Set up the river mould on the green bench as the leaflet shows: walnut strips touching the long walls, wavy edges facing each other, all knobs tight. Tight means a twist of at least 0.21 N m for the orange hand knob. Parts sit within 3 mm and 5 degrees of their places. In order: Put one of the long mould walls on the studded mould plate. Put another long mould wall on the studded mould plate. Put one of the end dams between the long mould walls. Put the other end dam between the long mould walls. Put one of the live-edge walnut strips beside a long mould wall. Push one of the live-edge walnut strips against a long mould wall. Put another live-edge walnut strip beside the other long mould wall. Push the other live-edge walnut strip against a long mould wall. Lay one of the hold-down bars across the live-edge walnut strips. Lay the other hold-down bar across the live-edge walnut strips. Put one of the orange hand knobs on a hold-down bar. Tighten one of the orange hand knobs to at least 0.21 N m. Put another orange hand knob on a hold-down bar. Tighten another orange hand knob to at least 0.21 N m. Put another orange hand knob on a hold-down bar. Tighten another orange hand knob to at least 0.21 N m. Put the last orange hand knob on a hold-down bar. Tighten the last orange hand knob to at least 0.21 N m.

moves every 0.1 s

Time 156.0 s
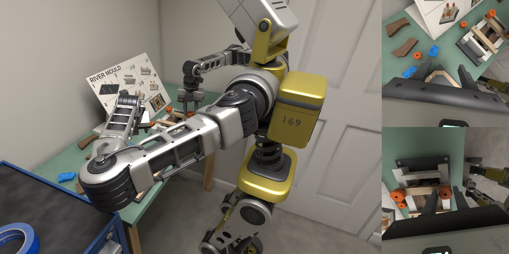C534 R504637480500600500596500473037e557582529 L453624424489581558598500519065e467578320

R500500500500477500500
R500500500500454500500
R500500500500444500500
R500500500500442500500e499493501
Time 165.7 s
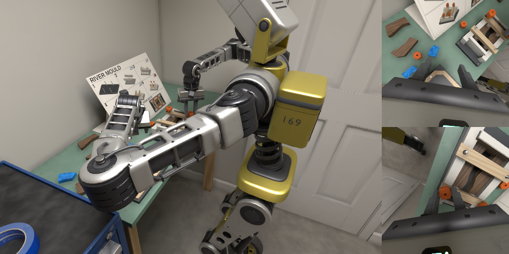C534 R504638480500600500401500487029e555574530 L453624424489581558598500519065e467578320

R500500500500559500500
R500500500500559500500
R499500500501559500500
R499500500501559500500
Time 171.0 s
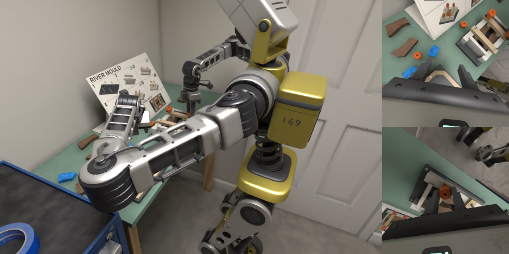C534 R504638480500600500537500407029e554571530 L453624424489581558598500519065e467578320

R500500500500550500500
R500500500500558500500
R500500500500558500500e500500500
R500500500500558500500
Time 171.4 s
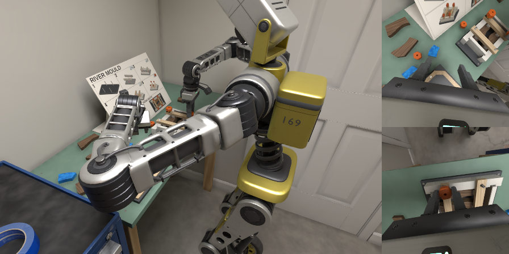C534 R504638480500600500458500409029e555572530 L453624424489581558598500519065e467578320

R500500500500559500500
R500500500500559500500
R500500500500559500500
R500500500500559500500
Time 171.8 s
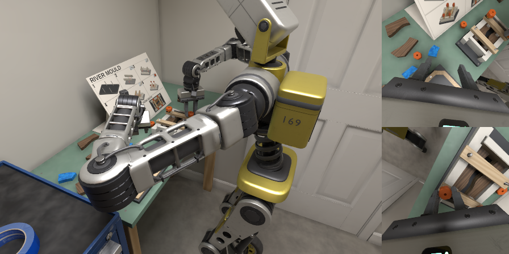C534 R504638480500600500403500477029e555574530 L453624424489581558598500519065e467578320

R500500499501558500500
R500500499501558500500e499501500
R499500499500559500500
R499500500500559500500
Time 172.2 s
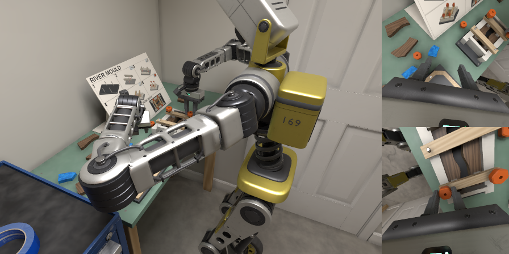C534 R504638480500600500421500561029e556576530 L453624424489581558598500519065e467578320

R499500500500559500500
R499500500500559500500
R499500500500558500500e501503500
R499500500501558500500
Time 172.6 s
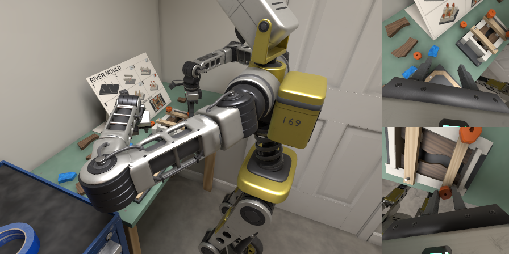C534 R504638480500600500497500600029e556578529 L453623424489581558598500519065e467578320

R499500500501559500500
R499500500501559500500
R499500500501559500500e500503500
R499500500501559500500
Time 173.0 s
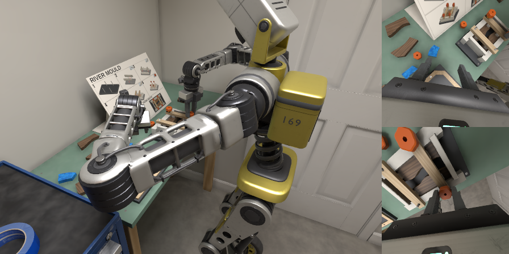C534 R504638480500600499576500565029e556580529 L453624424489581558598500519065e467578320

R499500501501559500500
R499500501501559500500
R499500501501555500500e500502500
R500500501501534500500
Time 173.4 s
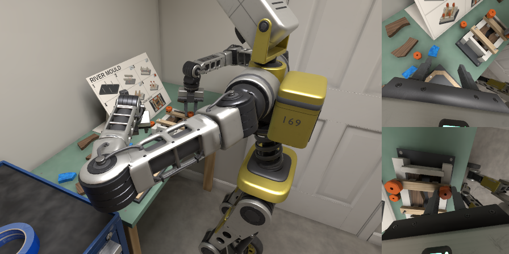C534 R504638480500600500599500483029e557582529 L453624424489581558598500519065e467578320

R500500501501512500510
R500500501500502500508
R500500500
hold
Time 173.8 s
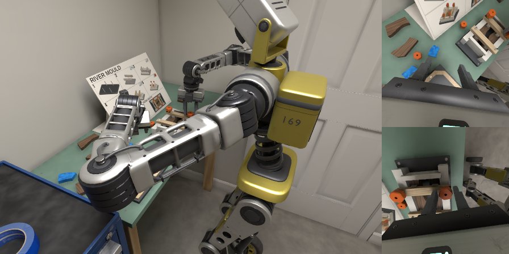C534 R504638480500600499596500473037e557582529 L453624424489581558598500519065e467578320

R500500500501495500500
R500500500501475500500
R500500499500453500500
R500500499500443499500
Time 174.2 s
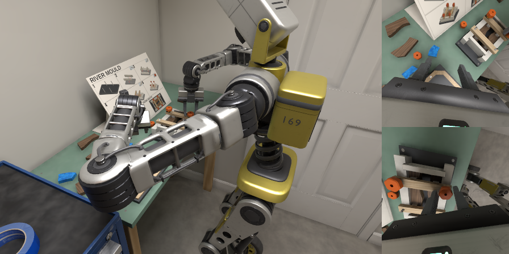C534 R504638480500600500600500510037e557581529 L453624424489581558598500519065e467578320

R500500500500442499500
R500500501500441500500e500494501
R500500501500441500500
R500500500500441500500
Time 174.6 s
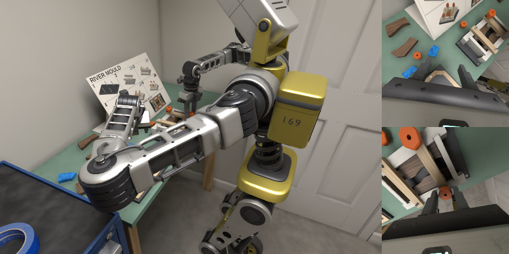C534 R504638480500600500555500584037e556579529 L453624424489581558598500519065e467578320

R500500499500442500500
R500500500500442500500e500494501
R500500500500441500500
R500500500500441500500
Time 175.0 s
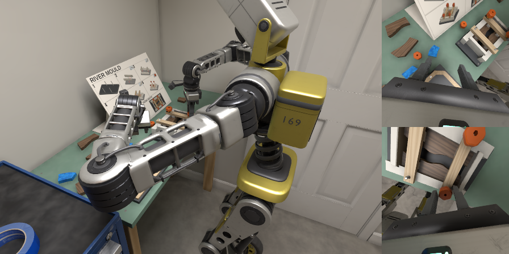C534 R504638480500600500469500595037e556577529 L453624424489581558598500519065e467578320

R500500500500441499500
R500500500500442499500e498495500
R500500500500442500500
R500499500499441500500
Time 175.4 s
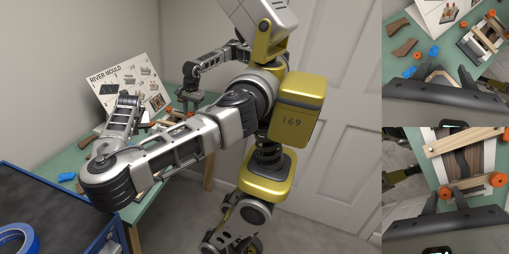C534 R504638480500600500407500536037e555575529 L453624424489581558598500519065e467578320

R500500500500441500500
R500500500500441500500e499495500
R500500500500441500500
R500500500500442500500
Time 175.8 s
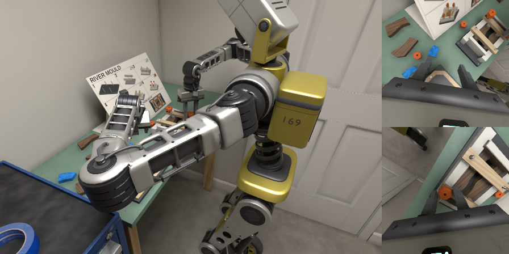C534 R504638480500600500414500449037e555573530 L453624424489581558598500519065e467578320

R500500500500442499500
R500500500500441499500e498494500
R500500500500441500500
R500500500500441500500
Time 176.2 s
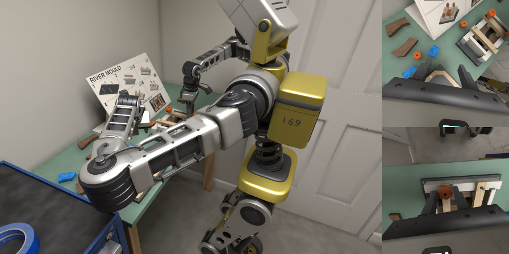C534 R504638480500600500485500401037e555572530 L453624424489581558598500519065e467578320

R500500500500446500462
R500500500500466500500
hold
hold
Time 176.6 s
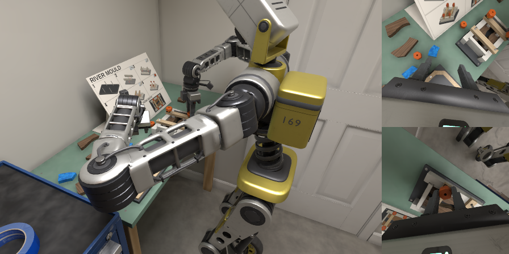C534 R504638480500600500537500407029e555571530 L453624424489581558598500519065e467578320

hold
hold
R500500500500525500500
R500500500500549500500e500500500
R500500500500558500500
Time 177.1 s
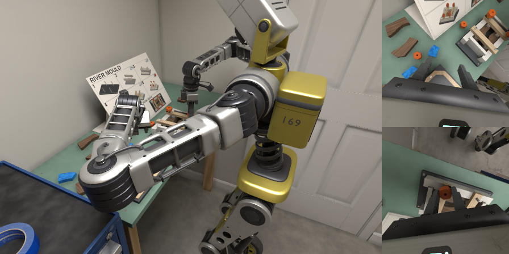C534 R504638480500600500501500400029e555572530 L453624424489581558598500519065e467578320

R500500500500558500500
R500500500500558500500
R500500500500559500500
R500500500500559500500e500500500
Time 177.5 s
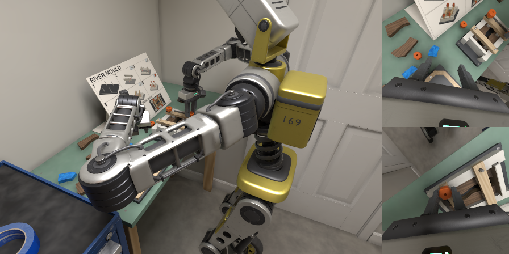C534 R504638480500600500423500436029e555574530 L453624424489581558598500519065e467578320

R500500500500559500500
R500500500500558500500
R500500500500558500500
R500500500500559500500
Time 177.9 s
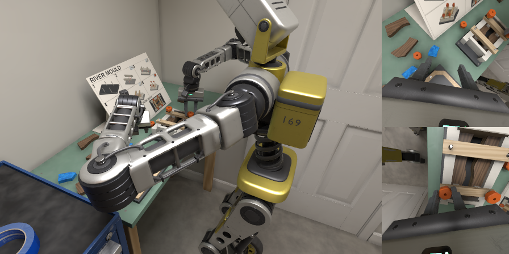C534 R504638480500600500402500520029e556575530 L453624424489581558598500519065e467578320

R499500500500559500500
R499500500500558500500
R499500500500558500500e500501500
R499500500500559500500
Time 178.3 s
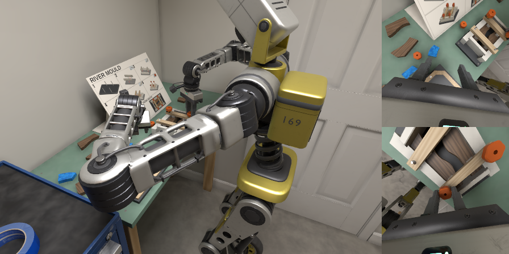C534 R504638480500600500454500589029e556577530 L453624424489581558598500519065e467578320

R499500500500559500500
R499500500500559500500
R499500500500559500500
R499500500500558500500e499502499
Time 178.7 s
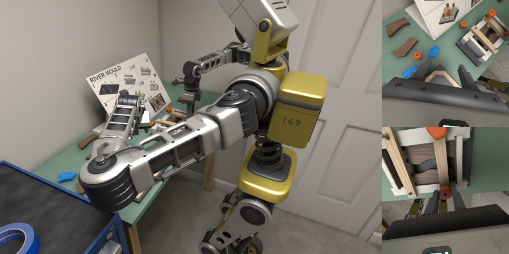C534 R504638480500600500540500592029e556579529 L453624424489581558598500519065e467578320

R499500500500558500500
R499500500500559500500
R499500500500558500500
R499500500500553500500
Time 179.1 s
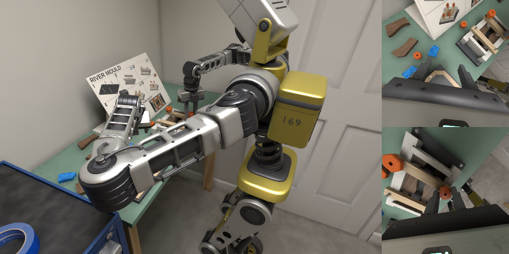C534 R504638480500600500596500528030e556581529 L453624424489581558598500519065e467578320

R500500500500546500500
R500500500500535500500e500500500
R499500500500525500500
R499500500500515500500
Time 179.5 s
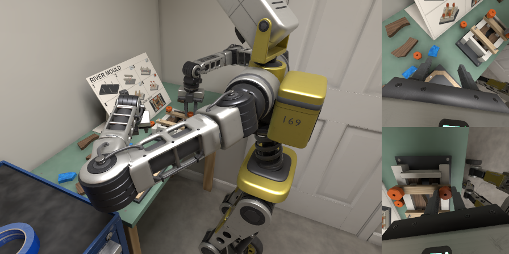C534 R504638480500600500597500476029e557581529 L453624424489581558598500519065e467578320

hold
hold
R500500500500502500513
hold
